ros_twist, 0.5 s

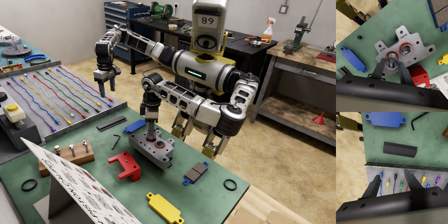R 380 -310 148, 0 0 -100, 96 30 0, 64. L 403 18 119, 0 0 -100, 72 70 0, 37. Base. Camera 884 500 664, -64 -53 -56, -67 74 6

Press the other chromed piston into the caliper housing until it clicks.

right_twist: {linear: {x: 0.000, y: 0.000, z: 0.000}, angular: {x: 0.00, y: 0.00, z: 0.00}}
right_gripper: {position: 0.064}
left_twist: {linear: {x: 0.000, y: -0.001, z: -0.015}, angular: {x: 0.00, y: 0.00, z: 0.00}}
left_gripper: {position: 0.027}
cmd_vel: {linear: {x: 0.000, y: 0.000}, angular: {z: 0.000}}
